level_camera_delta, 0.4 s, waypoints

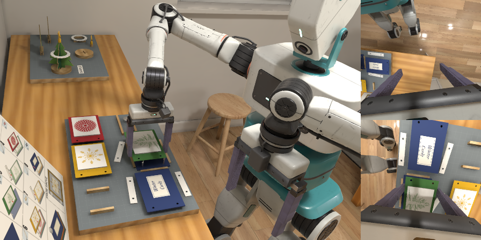R -16 717 889, 0 100 -1, -95 0 -33, 107. L 221 532 510, 0 100 0, 57 0 -82, 128. Base. Camera 792, 7 55 83, 99 -12 0

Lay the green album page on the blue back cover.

R508502520501499500495 L500501500500500500500 B500500500
